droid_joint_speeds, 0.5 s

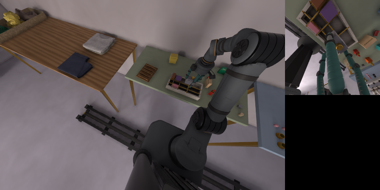R joints 12 -24 24 107 -16 56 -94, 556 37 141, 1 -1 -100, 100 3 1, 83. Torso joints 759. Base. Camera -2 196 753, 42 20 -89, 43 -90 0

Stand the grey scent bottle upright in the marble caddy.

[-0.07, -0.04, 0.06, 0.13, 0.05, -0.23, 0.24, 0.39, 0.000, 0.000, 0.000, 0.000]
